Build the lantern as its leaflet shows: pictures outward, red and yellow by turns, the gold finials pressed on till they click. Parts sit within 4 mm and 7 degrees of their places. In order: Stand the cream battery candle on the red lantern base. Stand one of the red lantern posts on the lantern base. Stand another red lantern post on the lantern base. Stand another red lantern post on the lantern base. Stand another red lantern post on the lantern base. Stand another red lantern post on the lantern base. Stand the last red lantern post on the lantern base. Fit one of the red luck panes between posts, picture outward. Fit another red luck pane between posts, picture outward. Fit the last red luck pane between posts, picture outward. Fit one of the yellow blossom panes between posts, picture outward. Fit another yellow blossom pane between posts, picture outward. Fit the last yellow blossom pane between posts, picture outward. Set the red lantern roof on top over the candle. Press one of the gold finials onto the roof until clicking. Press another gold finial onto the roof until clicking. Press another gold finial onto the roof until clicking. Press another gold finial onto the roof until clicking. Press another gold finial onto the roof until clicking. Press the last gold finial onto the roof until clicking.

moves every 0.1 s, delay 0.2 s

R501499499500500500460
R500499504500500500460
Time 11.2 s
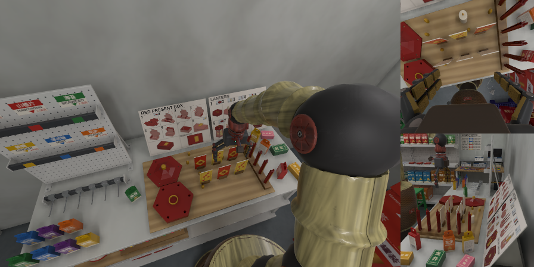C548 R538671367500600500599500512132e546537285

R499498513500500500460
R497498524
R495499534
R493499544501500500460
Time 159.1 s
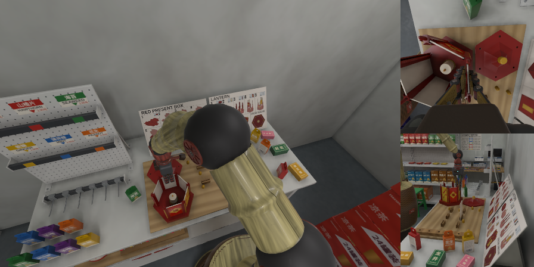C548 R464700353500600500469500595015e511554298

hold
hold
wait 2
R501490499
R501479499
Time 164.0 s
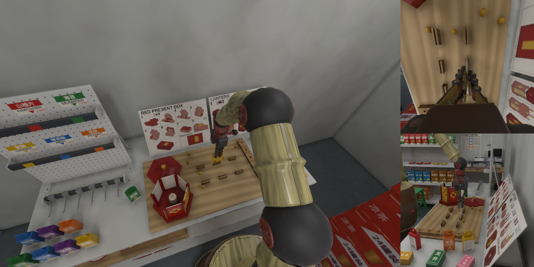C549 R527706395500600500469500595002e539562321

R501490499
R501480499
R501467499500502500500
R500457498500504500500
R497447496499506499500
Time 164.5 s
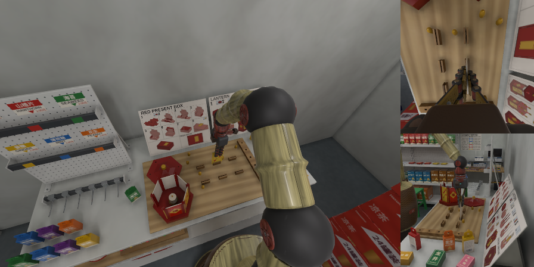C549 R527701395500600500469500595002e540558317

R494443492499509499500
R489443488499511499500
R484446483498512499500
R477451477498514499500
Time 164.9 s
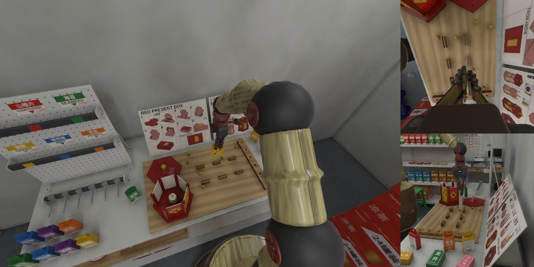C549 R525679393501600500480500598002e540548305

R472457471498515499500
R466467465498515499500
R462476461498516499500
R460485459498517498500
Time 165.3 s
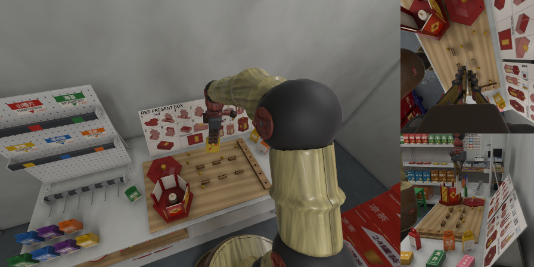C549 R514659382503600499501501600002e537540291

R459491459498517498500
R458497458499517499500
R458499457499517499500
R459499457499516499500
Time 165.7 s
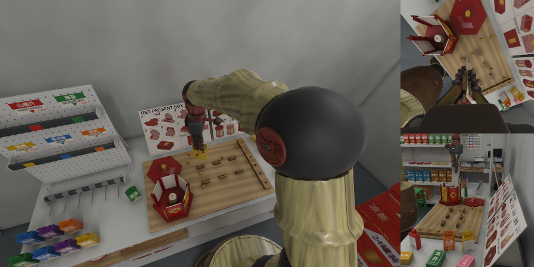C548 R497653365506600497525502597002e534537282

R459499457498516499500
R458499457498515499500
R458499458499514499500
R459501458499513499500
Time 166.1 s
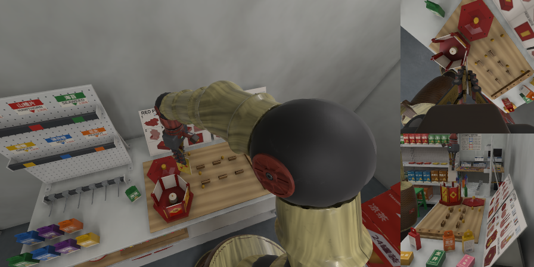C548 R479654347508600495548501588002e530537276

R461503460499511499500
R467507465499508500500
R473511472499506500500
R484515482499504500500
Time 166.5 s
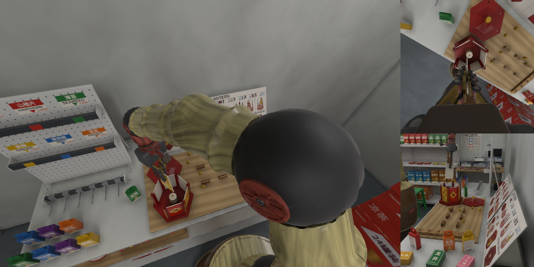C548 R462655330510599493562499578002e525537273

R492516491500503501500
R498513496
R501507498
hold
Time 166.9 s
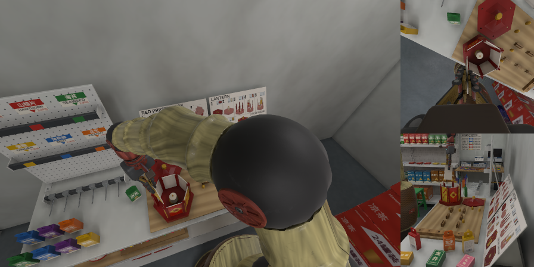C548 R455661324509599492567500575002e521539274

hold
hold
R500500499
R499502500
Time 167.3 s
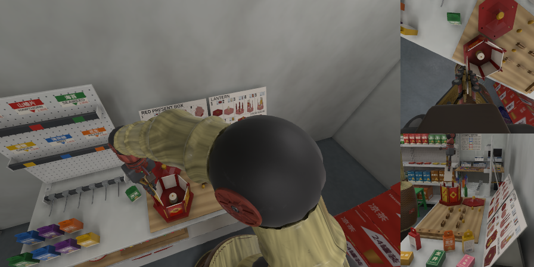C548 R455663324509599492567500575002e521539274

R499503500
R500503500
R500504500500500500500
R500504500
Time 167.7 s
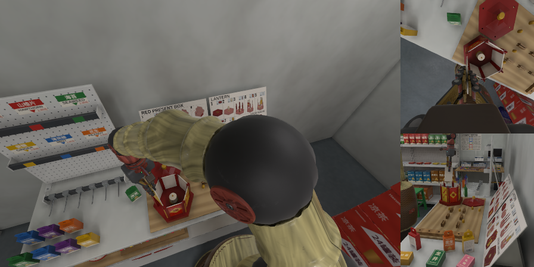C548 R454665324509599492567500575002e519540275

R500504500
R500504500
R501504500
R501503500
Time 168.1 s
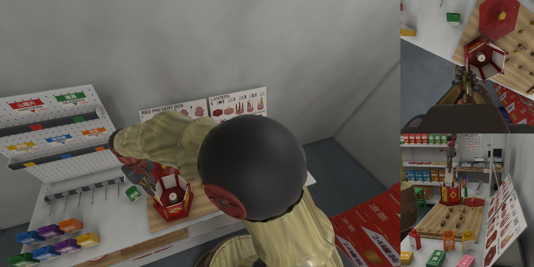C548 R454667325509599492567500575002e518541276

R502502498501500501500
R503502497502500503500
R504501496503500504500
R505501496503500503500
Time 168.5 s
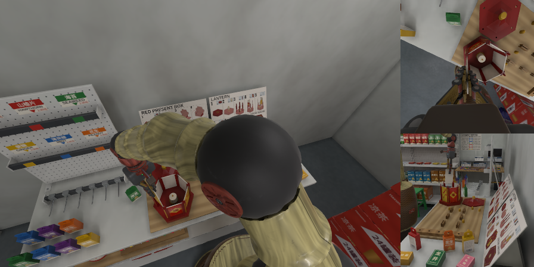C548 R454669324507600494567500575002e519541276

R505501496503500503500
R504502496503500503500
R504502496503500503500
R504501496502500503500
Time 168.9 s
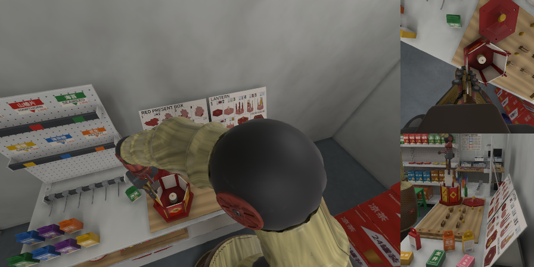C548 R456671323502600498567500575002e522539273

hold
hold
hold
hold
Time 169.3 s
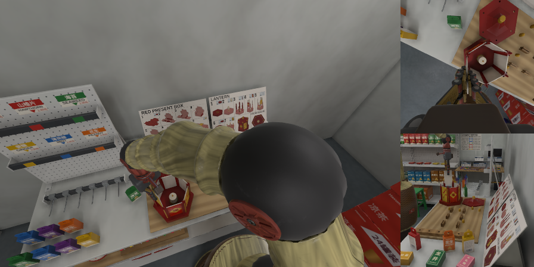C548 R456671322500600500567500575002e523539272

hold
R502507499
R502517499
R501528499
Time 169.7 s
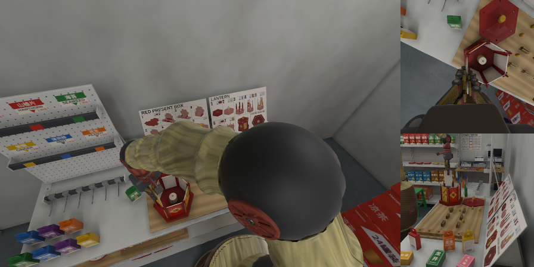C548 R456673323500600500567500575002e523539272

R500534499
R501538499
R502536499
R502529498
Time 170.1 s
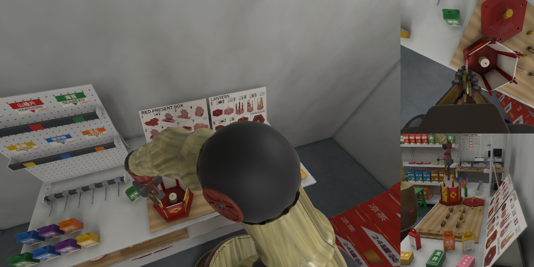C548 R456688322501600499567500575002e516544278

R501521498
R501513499
R501507499
R501502499
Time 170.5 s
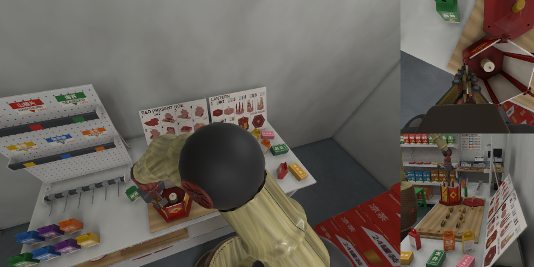C548 R456698322500600500567500575002e511549282

hold
hold
R501498499500500500516
hold
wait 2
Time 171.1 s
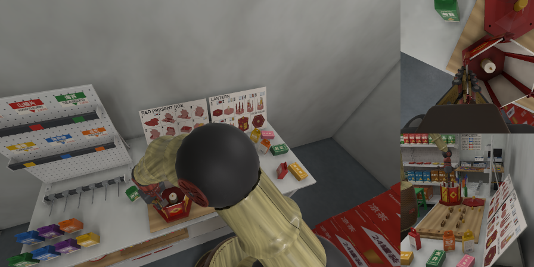C548 R456699322500600500567500575002e510549282

hold
hold
hold
hold
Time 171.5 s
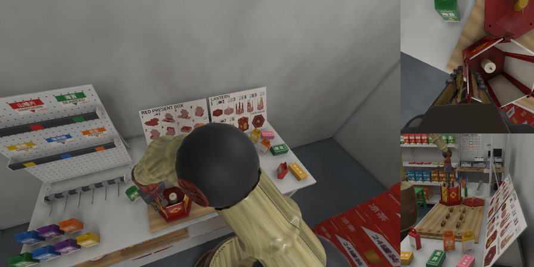C548 R456699322500600500567500575022e510549282

R501489499
R501478499
R501465499
R502458502
R500457516
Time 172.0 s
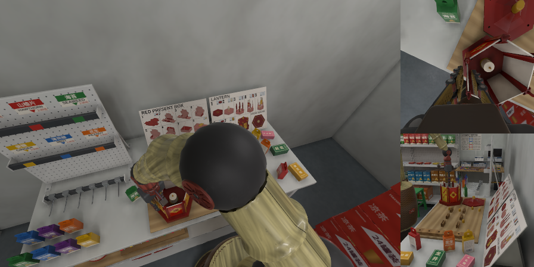C548 R456693322500600500567500575022e515545278

R497463532500500500524
R495476548
R495489558
R495497562
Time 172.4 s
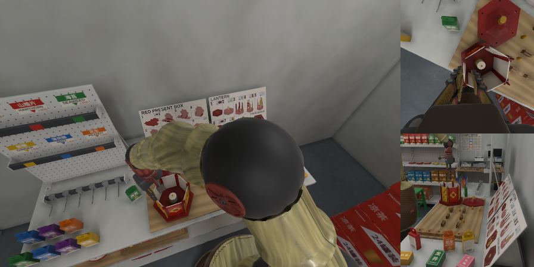C548 R455677332499600500566500575022e517543281

R495500561
R496507558
R497516556
R497530549
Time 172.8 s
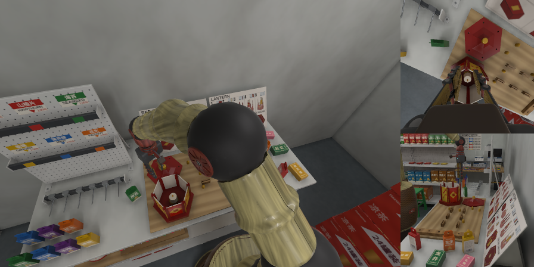C549 R452676358500600499567501575040e511550295

R497541540
R498547528
R500546517
R501540508
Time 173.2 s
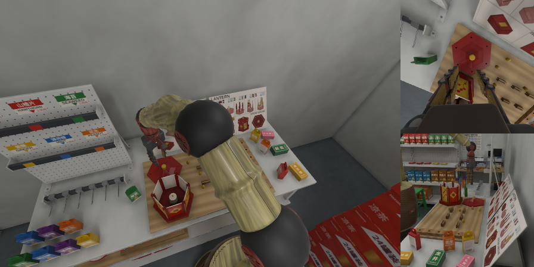C549 R450691377500600499567501575046e504564311

R501532503
R501523500
R501514499
R501506499
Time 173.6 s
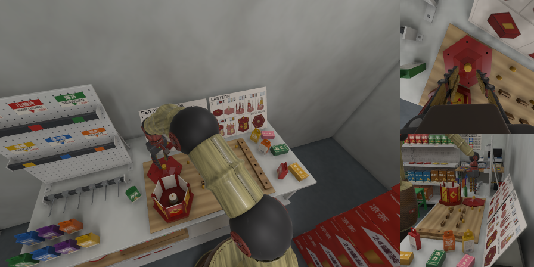C549 R450707381500600499567500575046e501572316

hold
hold
hold
R501505499
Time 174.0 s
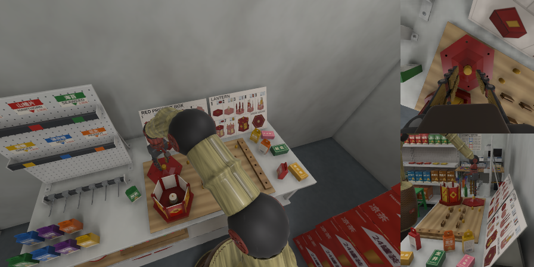C549 R450710381500600500567500575046e500573317

R502512500
R502515500
R501512499
R501508498
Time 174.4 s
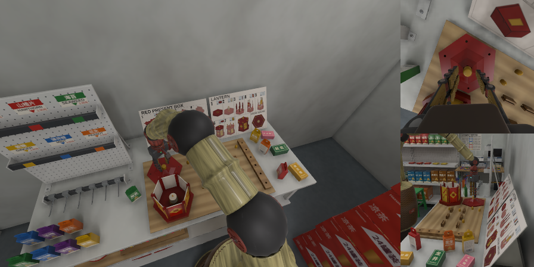C549 R450715382500600500567500575046e499576318

R501504499
hold
hold
R501498499500500500469
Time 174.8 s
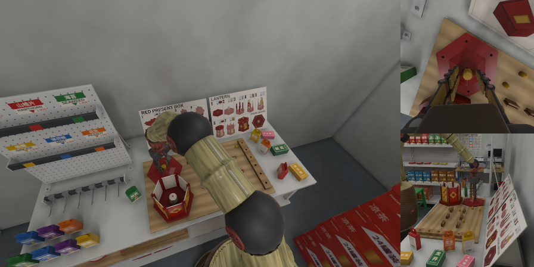C549 R450718381500600500567500575046e498578319

hold
hold
hold
hold
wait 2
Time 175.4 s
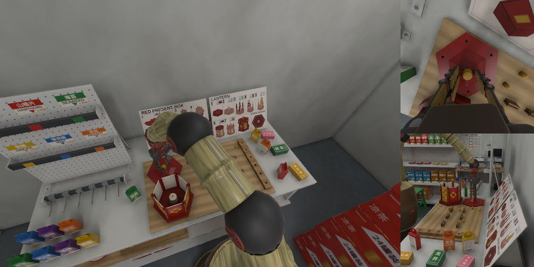C549 R450718381500600500567500575038e498578319

hold
hold
hold
hold
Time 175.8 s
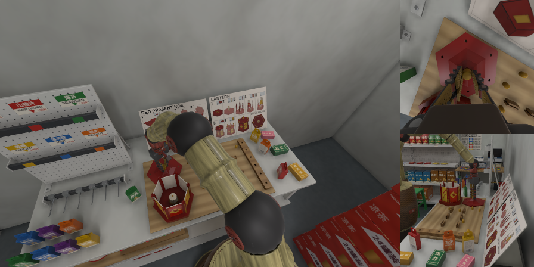C549 R450718381500600500567500575024e498578319

hold
R501488499
R501477499
R501462500
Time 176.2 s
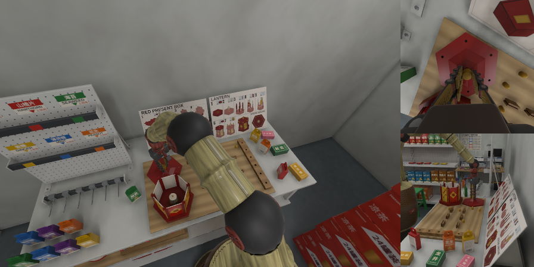C549 R450718381500600500567500575024e499577319

R502452498
R501441499
R501436499
R501434499
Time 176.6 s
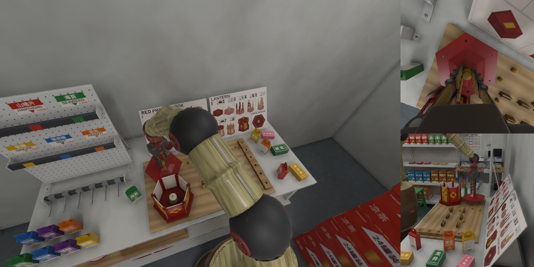C549 R450701381500600500567500575024e503567313

R502436495
R508443481
R515453465
R521468451
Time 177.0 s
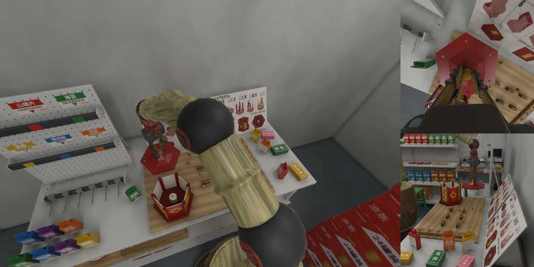C549 R451674380500600500567500575024e510554303

R524481443
R524493441
R523500443
R521506449
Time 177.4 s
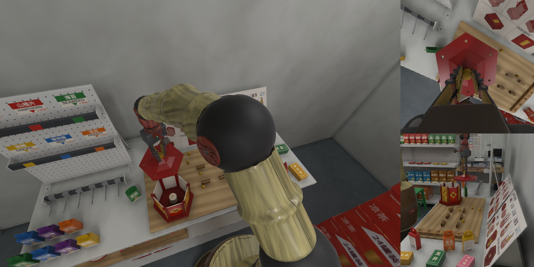C548 R459663359499600501567500575024e521542285

R518510457
R513514470
R508517481
R504513492
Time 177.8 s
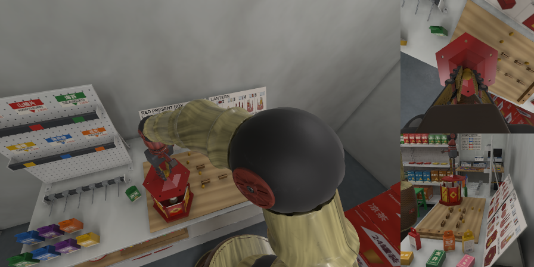C548 R467667339500600501567500575024e527539276

R502508497
R502502499
R502499498
hold
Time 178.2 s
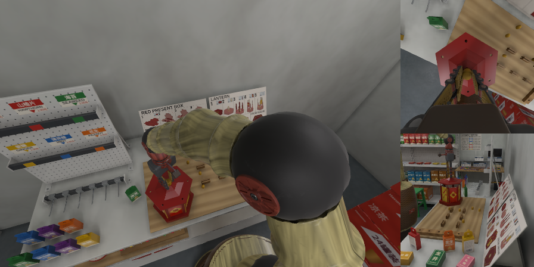C548 R469673336500600500567500575024e527539276

hold
hold
R501500500
R502501500
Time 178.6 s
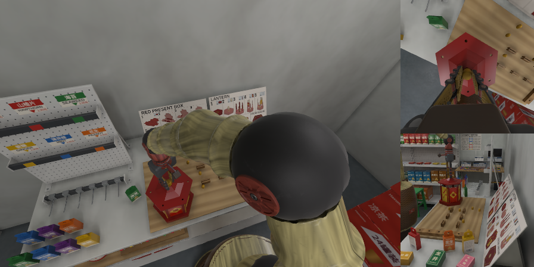C548 R469673336500600500567500575024e527539276

R502503499
R501503499
R501503499
R501503499
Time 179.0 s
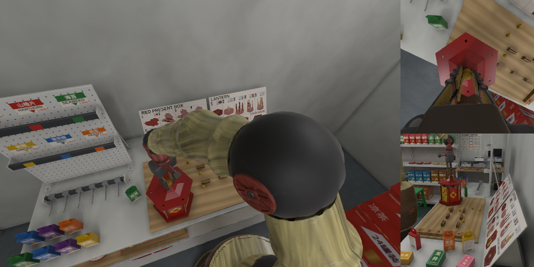C548 R469674336500600500567500575024e526540277

R502504499
R502504499
R501503499
R501503499
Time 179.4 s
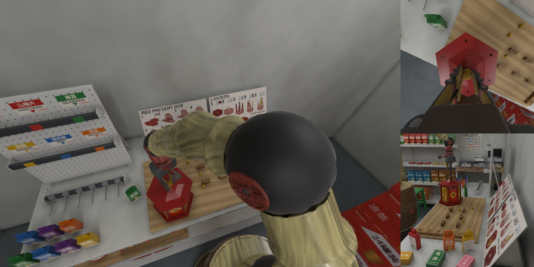C548 R469677336500600500567500575024e525541278

R501504499
hold
R501500499
hold
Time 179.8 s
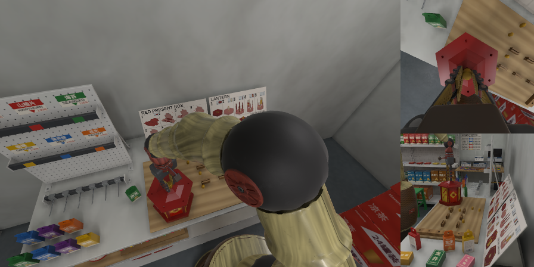C548 R469679336500600500567500575024e524541278

hold
R501500498500500500518
hold
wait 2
R502498499
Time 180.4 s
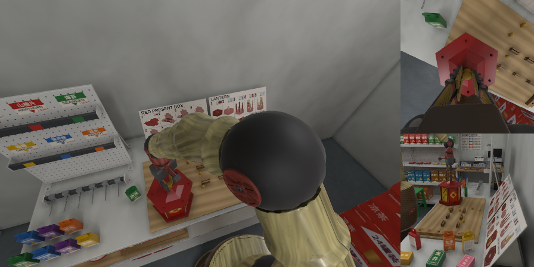C548 R469679336500600500567500575026e524542279

hold
hold
hold
R501490500
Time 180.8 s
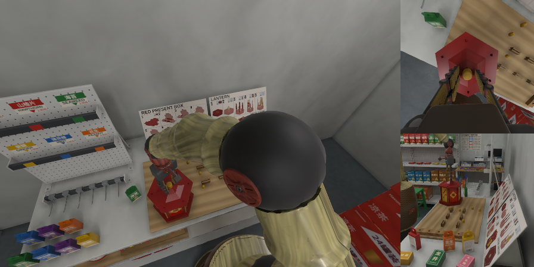C548 R469679336500600500567500575042e524541279

R501481501
R503472507
R506469516500500500486
R509475534
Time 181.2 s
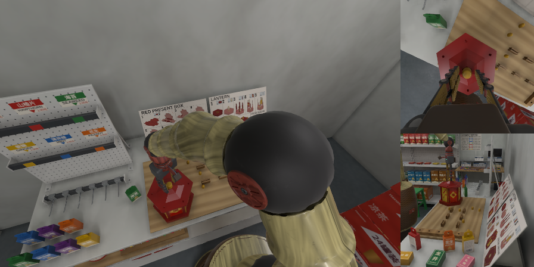C548 R469674336500600500567500575042e527540276

R513486548
R514493556
R515497557
R516502555
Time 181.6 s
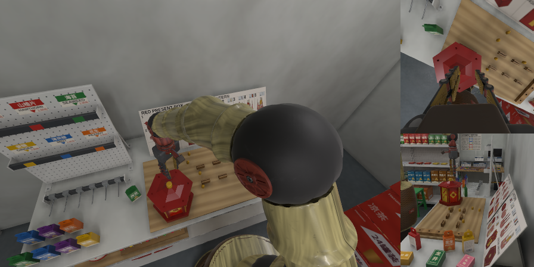C548 R473666353500600499566501575042e526541285

R516508553
R515519549
R513531544
R510543536
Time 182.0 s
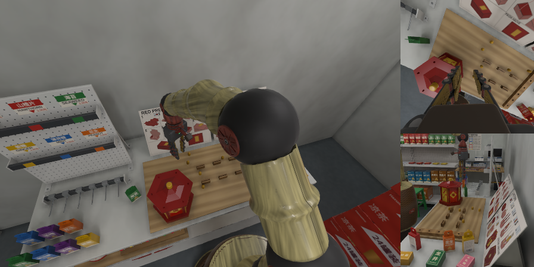C549 R479668377500600499567501575028e523548300

R508549527
R506553518
R505554512
R504552507
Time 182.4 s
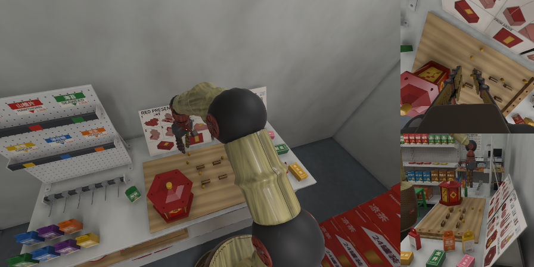C549 R482687391500600498567501575028e520560315

R502546503
R501538501
R501530500
R501521498
